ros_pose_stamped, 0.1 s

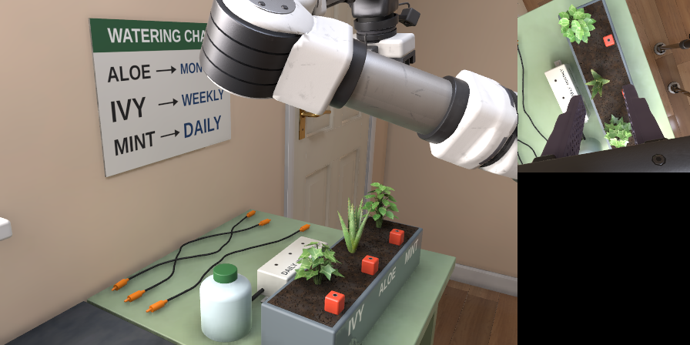R 515 -204 380, -4 -25 -97, -98 17 0, 39. Base. Camera 275 575 492, 51 -81 -29, -85 -53 0
pose: {position: {x: 0.5154, y: -0.2042, z: 0.3796}, orientation: {x: 0.637, y: -0.760, z: 0.085, w: 0.098}}
gripper: {position: 0.0390}
base: {forward: 0.0000, left: 0.0000, turn_left: 0.000}

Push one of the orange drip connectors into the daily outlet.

pose: {position: {x: 0.5529, y: -0.1779, z: 0.3590}, orientation: {x: 0.739, y: -0.655, z: 0.120, w: 0.102}}
base: {forward: 0.0000, left: -0.0002, turn_left: 0.000}
